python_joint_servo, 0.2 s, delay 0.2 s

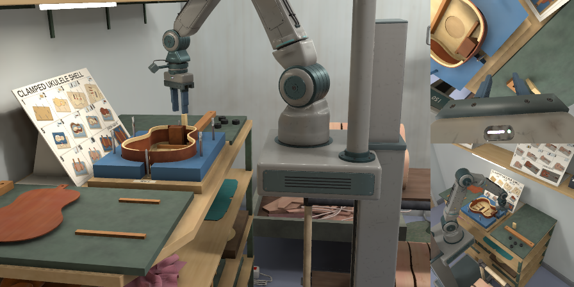R joints 25 21 4 115 -2 44 111, 468 -164 1005, 0 0 -100, 75 -66 0, 46. Torso joints 564. Base. Camera 33 1357 1346, 20 -94 -28, -98 -20 -4
arm.servo_j([0.437, 0.365, 0.066, 2.016, -0.034, 0.761, 1.942])
arm.gripper.move(0.046)
torso.move(0.564)
base.move(0.000, 0.000, 0.000)

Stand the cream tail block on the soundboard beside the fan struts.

arm.servo_j([0.466, 0.487, -0.087, 1.872, 0.055, 0.782, 2.274])
